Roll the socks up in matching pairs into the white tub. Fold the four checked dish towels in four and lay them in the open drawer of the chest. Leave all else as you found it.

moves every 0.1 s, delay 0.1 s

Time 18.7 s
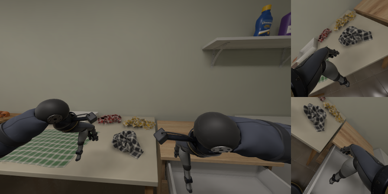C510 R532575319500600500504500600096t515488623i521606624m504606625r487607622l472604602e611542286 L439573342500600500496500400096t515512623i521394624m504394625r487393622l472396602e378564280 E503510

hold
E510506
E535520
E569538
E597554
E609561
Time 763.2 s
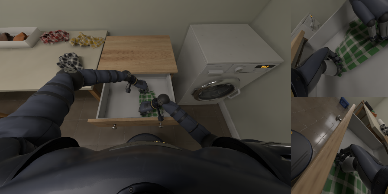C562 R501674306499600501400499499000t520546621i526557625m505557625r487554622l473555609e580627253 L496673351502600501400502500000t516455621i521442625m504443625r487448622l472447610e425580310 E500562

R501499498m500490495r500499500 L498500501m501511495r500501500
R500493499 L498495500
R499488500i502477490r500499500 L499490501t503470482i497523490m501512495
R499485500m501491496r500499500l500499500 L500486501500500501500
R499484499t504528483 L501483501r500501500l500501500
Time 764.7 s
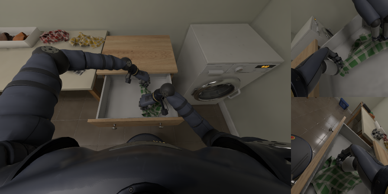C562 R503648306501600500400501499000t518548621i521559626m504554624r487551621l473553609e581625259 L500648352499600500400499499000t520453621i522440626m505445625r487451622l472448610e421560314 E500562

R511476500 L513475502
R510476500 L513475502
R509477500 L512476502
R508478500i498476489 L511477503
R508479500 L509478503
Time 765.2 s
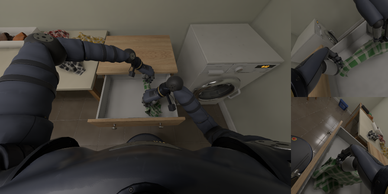C562 R508635306501600500400501499000t518549621i521559626m504554624r487551621l473552609e584622263 L506635352499600500400499499000t520453621i522440626m505445625r487451622l472448610e424551316 E500562

R507480500 L508479502
R507482500m500490495 L508480501
R506483500 L508482501
R505484500 L507483502
R505486500 L506484502
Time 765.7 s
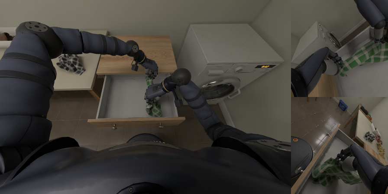C562 R512624307501600499400501499000t519549621i523558626m504554625r487551622l473552609e585620269 L511624352499600500400499499000t520453621i522440626m505445625r487451622l472448610e427543317 E500562

R505486500 L506486501
R505487500 L506487501
R504489499 L505487501
R502493500 L503492502
hold
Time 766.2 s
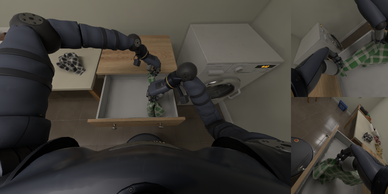C562 R514618307501600500400501499000t519549621i524559626m504554625r487551622l473552609e586618272 L513618352499600500400499499000t520453621i522440626m505445625r487451622l472448610e428539317 E500562

hold
L500499501
hold
hold
hold
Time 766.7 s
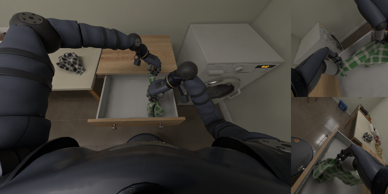C562 R514618307501600499400501499000t519549621i524559626m504554625r487551622l473552609e586618272 L514618352499600500400499499000t520453621i522440626m505445625r487451622l472448610e428539317 E500562

hold
hold
hold
R500498499 L499497501
R500492499e500492499 L499491501e499493500
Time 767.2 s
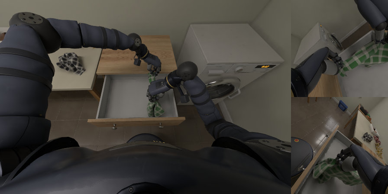C562 R514618307501600499400501499000t519549621i524559626m504554625r487551622l473552609e586618272 L514618352499600500400499499000t520453621i522440626m505445625r487451622l472448610e428539317 E500562

R499484499e500483498 L500483502e499485500
R499477499e500478500 L500476502e500478500
R499474499e499478503 L500473501e499475499
R499475500e499479502 L500475501e499477499
R500478500e500479500 L499477502e499478500
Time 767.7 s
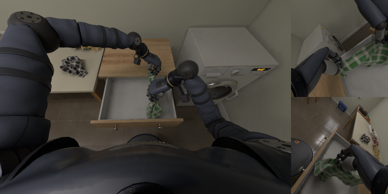C562 R514616307501600499400501499000t519549621i524559626m504554625r487551622l473552609e585619273 L514616352499600500400499499000t520453621i522440626m505445625r487451622l472448610e428540317 E500562

R500480500e501479499 L499479501e500479500
R500482499e501480497 L499481501e500480500
R500488499e501483495 L500487501e501485501
hold
R499500500
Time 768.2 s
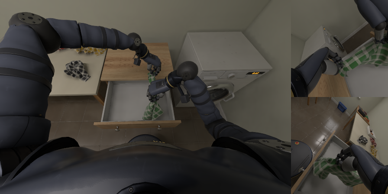C562 R514618307501600499400501499000t519549621i524559626m504554625r487551622l473552609e586618272 L514618352499600500400499499000t520453621i522440626m505445625r487451622l472448610e428540317 E500562

R499500500
hold
hold
R496489500 L496488502500499498500
R492478501 L492477503500499496500
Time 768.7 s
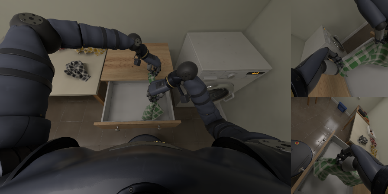C562 R514617307501600499400501499000t519549621i524559626m504554625r487551622l473552609e586618272 L514618352499600500400499499000t520453621i522440626m505445625r487451622l472448610e428539317 E500562

R488470503e495484529 L487468504500500495500
R486465503e503474537 L485464504500500495500
R486460503e499470541 L485459504501499494500
R486457503500501501500e494468540 L485456504501500494500
R486458503e492468536 L484457504500500494500
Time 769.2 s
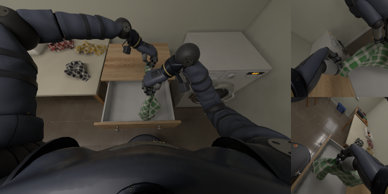C562 R507597309501600500400501499000t519549621i524559626m504554624r487551622l473552609e582604293 L506597354510600501400510499000t520453621i522441626m505445625r487451622l472448610e415533312 E500562

R486462503500500501500e469484525 L485460503500500494500
R488469503e449501513 L488466503500500495500
R490476503e453503507 L490473503500500496500
R495487502e475500504 L494484502
Re492500501
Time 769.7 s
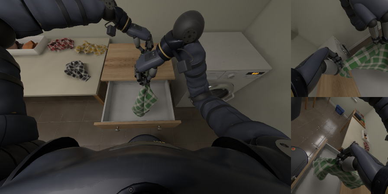C562 R502582310500600500400500499000t519549621i524559626m504553624r487551621l473552609e565600301 L501582355518598501402518499000t520453621i522441626m505445625r487451622l472448610e409530308 E500562

hold
R502500500
hold
E500488
E500468
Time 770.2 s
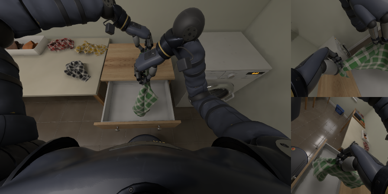C562 R502582310500600500400500499000t519549621i524559626m504553624r487551621l473552609e564600301 L501581355518598501402518499000t520453621i522441626m505445625r487451622l472448610e408530308 E500562

E500452
E500454
hold
hold
hold
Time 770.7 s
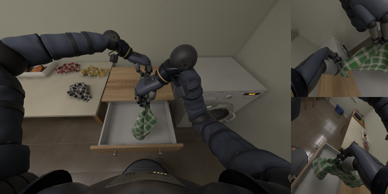C551 R502586308500600500400500499000t519549621i524559626m504553624r487551621l473552609e564604298 L501585352518598501402518499000t520453621i522441626m505445625r487451622l472448610e408533305 E500551

hold
hold
hold
hold
B500500501
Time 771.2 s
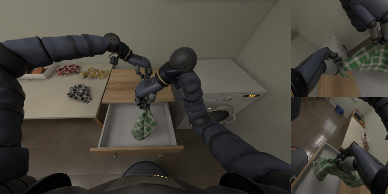C550 R502586307500600500400500499000t519549621i524559626m504553624r487551621l473552609e564604298 L501585352518598501402518499000t520453621i522441626m505445625r487451622l472448610e408534305 E500550

B500500505
B500500512
B500500520
L498500500 B500500528
R498500500 B500500535
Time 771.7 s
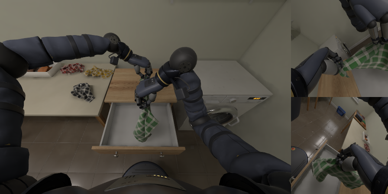C550 R502586307500600500400500499000t519549621i524559626m504553624r487551621l473552609e564604298 L501585352517598501402517499000t520453621i522441626m505445625r487451622l472448610e408534304 E500550

B500500541
B500500547
B500500552
L499499500 B500500558
R499499499 B500500563
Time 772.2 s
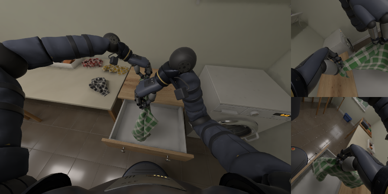C550 R501586308500600500400500499000t519549621i524559626m504552624r487551621l473552609e564604298 L500586352518598501402518499000t520453621i522441626m505445625r487451622l472448610e408534304 E500550

B500500568
R499500499501499500500 B500500572
L499500499500499500500 B500500576
R500500499500500500500 B500500579
B500500581
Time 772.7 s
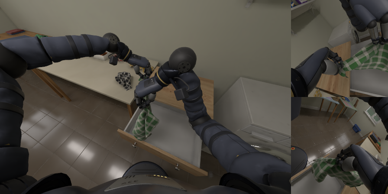C550 R501586308500600500400500498000t518549621i524558626m504552624r487551621l473552609e567604296 L500586352518598501402518498000t520453621i522441626m505445625r487451622l472448610e410534307 E500550

B500500583
B500500584
B500500584
B500500584
B500500584
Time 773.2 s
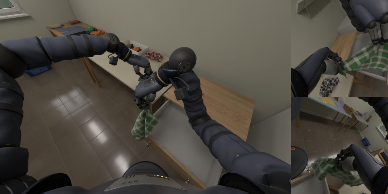C550 R501586308500600500400500498000t518550621i524558626m504553624r487551622l473552609e564604298 L500586352518598501402518498000t521453621i522441626m505446625r487451622l472448610e408533304 E500550

B500500583
B500500580
B500500577
B500500574
B500500571
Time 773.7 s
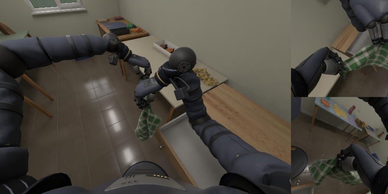C550 R501586308500600500400500498000t518550620i524558626m504553624r487551622l473552609e567604296 L500586352518598501402518498000t522453621i522441626m505448624r487451622l472448610e410534307 E500550

B500500566
B500500561
L501499500 B500500555
B500500549
L502500500 B500500543
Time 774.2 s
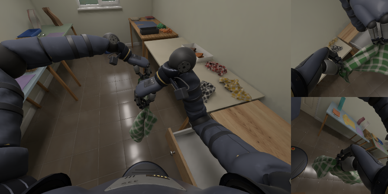C550 R501586308500600500400500498000t517550620i524558626m504553624r487551622l473552609e566604297 L500585352518598501402518498000t522453621i522441626m505449623r487451622l472448610e410534306 E500550

B500500537
B500500531
R501500499 B500500524
B500500516
R502499500 L502499500500501500500 B500500508
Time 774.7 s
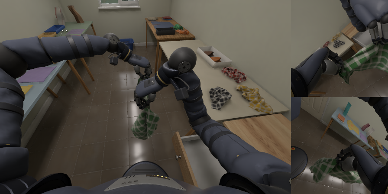C550 R501586307500600500400500498000t517550620i524558626m504553624r487551622l473552609e565604298 L501586352518598501402518498000t522453621i522441626m505449623r487451622l472448610e409534305 E500550

R502499500 B501500503
B504500500
B509500500
B514500500
B519500500
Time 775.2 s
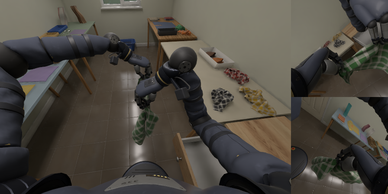C550 R502586308500600500400500498000t517550620i524558626m504553624r487551622l473552609e564604298 L501585352518598501402518499000t522453621i522441626m505449623r487451622l472448610e408534305 E500550

B523500500
B528500500
B533500500
B537500500
B541500500
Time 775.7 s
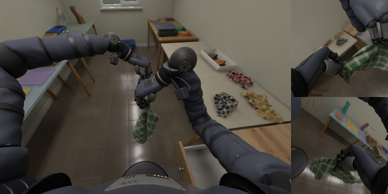C550 R502586308500600500400500498000t517550620i524558626m504553624r487551622l473552609e564604297 L501585352518598501402518499000t522453621i522441626m505449623r487451622l472448610e408534303 E500550

B545500501
B549500501
B553500501
B557500501
B560500501
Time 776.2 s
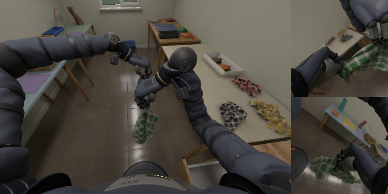C550 R502586308500600500400500498000t517550620i524558626m504553624r487551622l473552609e564604298 L501585352518598501402518499000t522453621i522441626m505449623r487451622l472448610e408534305 E500550

B562500500
B564500500
B567500501
B569500501
B570500501
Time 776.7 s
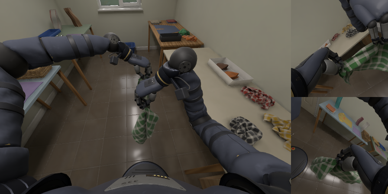C550 R502586308500600500400500498000t517550620i524558626m504553624r487551622l473552609e564604295 L501585352518598501402518499000t522453621i522441626m505449623r487451622l472448610e408534301 E500550

B571500501
B573500501
L500500500 B574500501
B574500501
B573500501
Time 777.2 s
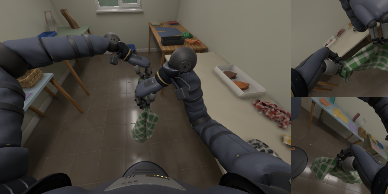C550 R502586308500600500400500498000t517550620i524558626m504553624r487551622l473552609e564604298 L501585352518598500402518499000t522453621i522441626m505449623r487451622l472448610e408534305 E500550

B573500501
B572500501
R500500499 B571500501
B570500501
B569500501
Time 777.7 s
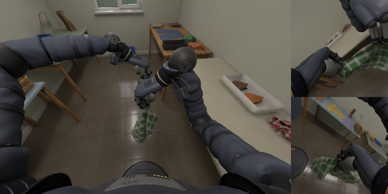C550 R502586308500600500400500498000t517550620i524558626m504553624r487551622l473552609e564604294 L501585352518598500402518499000t522453621i522441626m505449623r487451622l472448610e408534301 E500550

B566500501
B564500501
B561500501
B558500501
B555500501
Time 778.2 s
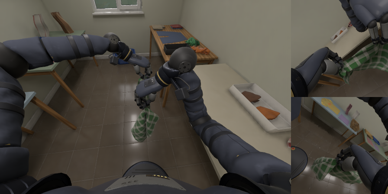C550 R502586307500600500400500498000t517550620i524558626m504553624r487551622l473552609e564604298 L501586352518598500402518499000t522453621i522441626m505449623r487451622l472448610e408534304 E500550

B552500501
B548500500
B544500500
B540500500
B536500501
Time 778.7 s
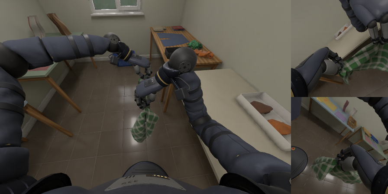C550 R502586307500600500400500498000t517550620i524558626m504553624r487551622l473552609e564604295 L501586352518598500402518499000t522453621i522441626m505449623r487451622l472448610e408534302 E500550

B532500501
B527500501
B522500500
B517500500
B512500500
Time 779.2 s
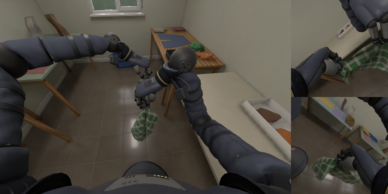C550 R502586307500600500400500498000t517550620i524558626m504553624r487551622l473552609e564604296 L501586352518598500402518499000t522453621i522441626m505449623r487451622l472448610e408534303 E500550

B508500500
B503500499
B500500495
B499500489
B500500481
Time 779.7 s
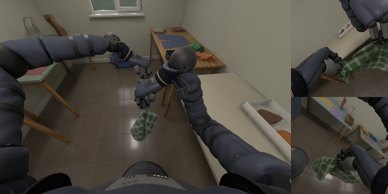C550 R502586307500600500400500498000t517550620i524558626m504553624r487551622l473552609e564604298 L501585352518598500402518499000t522453621i522441626m505449623r487451622l472448610e408534304 E500550

B500500474
B500500466
L502500501 B500500460
R501500499 B500500454
B500500448
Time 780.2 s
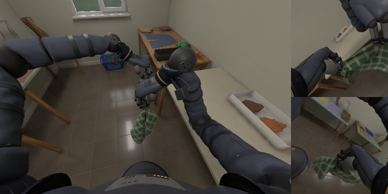C550 R502586308500600500400500498000t517550620i524558626m504553624r487551622l473552609e565604298 L501585352518598500402518499000t522453621i522441626m505449623r487451622l472448610e409534305 E500550

R501500499500501500500 B500500442
B500500437
R501500500 L501500500m500506497 B500500432
Lt499471482i497526488 B500500428
R501499499 B500500425
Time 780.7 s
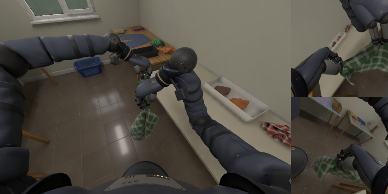C550 R502586308500600500400500499000t518550620i524558626m504553624r487551622l473552609e562604299 L501585352518598500402518499000t522453621i522441626m505451622r487451622l472448610e406534302 E500550

B500500422
B500500419
B500500417
B500500416
B500500415
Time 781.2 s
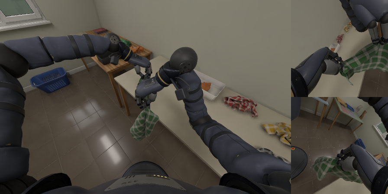C550 R502586308500600500400500499000t518550620i524558626m504553624r487551622l473552609e562604300 L501585352518598500402518499000t522453621i523441627m505453622r487451622l472448610e406534302 E500550

B500500415
B500500416
B500500418
B500500420
B500500423
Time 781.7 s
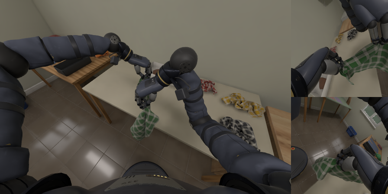C550 R502586308500600500400500499000t518550621i524559626m504553624r487551622l473552609e565604298 L501585352518598500402518499000t522453621i523440627m505453621r487451622l472448610e409534305 E500550

B500500426
B500500430
B500500435
B500500440
B500500445
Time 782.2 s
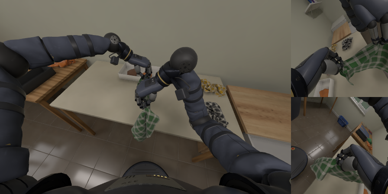C550 R502586308500600500400500499000t518550621i524559626m504553624r487551622l473552609e564604298 L501585352518598500402518499000t522453621i523440627m505453621r487451622l472448610e409534305 E500550

B500500451
B500500457
L499500500 B500500464
R499500499 B500500471
B500500478
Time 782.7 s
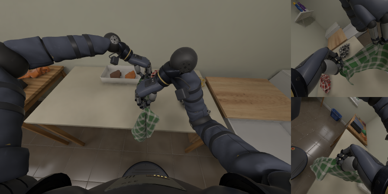C550 R502586308500600500400500499000t518550621i524559626m504553624r487551622l473552609e563604299 L501585352518598500402518499000t522453621i523440627m505454621r487451622l472448610e407534304 E500550

L498500500 B500500485
B500500493
hold
hold
hold
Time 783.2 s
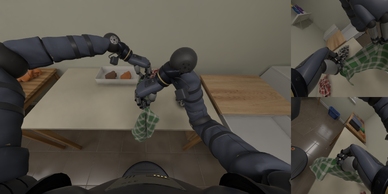C550 R502586308500600500400500499000t518550621i524559626m504553624r487551622l473552609e565604298 L501586352518598500402518499000t522452621i523440627m505454621r487451622l472448610e408534305 E500550

hold
hold
hold
hold
hold
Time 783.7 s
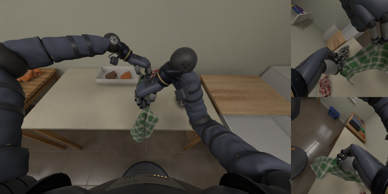C550 R502586308500600500400500499000t518550621i524559626m504553624r487551622l473552609e565604298 L501586352518598500402518499000t522452621i523440627m505454621r487451622l472448610e408534305 E500550

hold
hold
R501500500 L501500500
hold
hold
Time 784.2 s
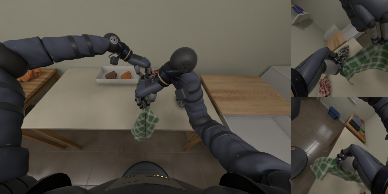C550 R502586308500600500400500499000t518550621i524559626m504553624r487551622l473552609e565604298 L501586352518598500402518499000t522452621i523440627m505454621r487451622l472448610e408534305 E500550

hold
hold
hold
hold
hold
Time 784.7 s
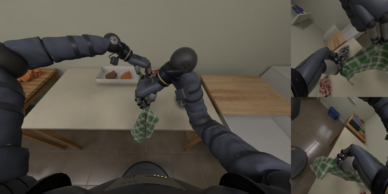C550 R502586308500600500400500499000t518550621i524559626m504553624r487551622l473552609e565604298 L501586352518598500402518499000t522452621i523440627m505454621r487451622l472448610e408534305 E500550

hold
hold
hold
hold
hold
hold
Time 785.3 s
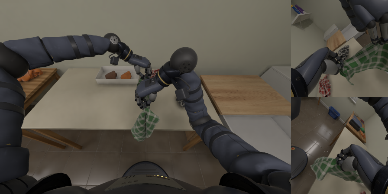C550 R502586308500600500400500499000t518550621i524559626m504553624r487551622l473552609e565604298 L501586352518598500402518499000t522452621i523440627m505454621r487451622l472448610e408534305 E500550

hold
hold
hold
hold
hold
